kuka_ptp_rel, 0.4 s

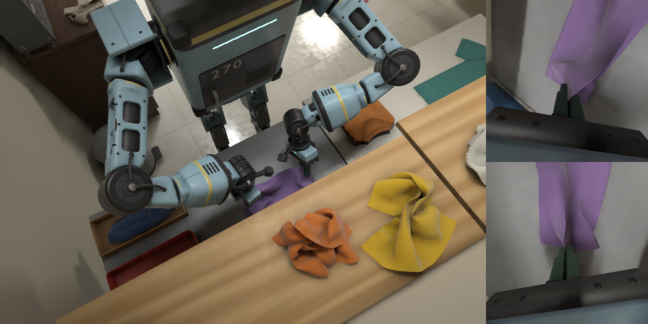R joints 98 31 -126 115 61 -58 -4, 359 -147 65, 11 0 -99, 98 16 11, 2. L joints 80 24 -115 116 26 -80 26, 374 77 58, 50 0 -87, -86 -10 -50, 2. Torso joints 500. Base. Camera 610 -234 1045, -35 13 -93, 47 88 -6

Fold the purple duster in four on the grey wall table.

R: PTP_REL {A1 2.12, A2 1.60, A3 0.29, A4 4.92, A5 -6.93, A6 -3.11, A7 5.98}
R: GRIP(3.2)
L: PTP_REL {A1 2.85, A2 0.25, A3 0.91, A4 -0.04, A5 3.28, A6 0.81, A7 -1.41}
L: GRIP(3.0)
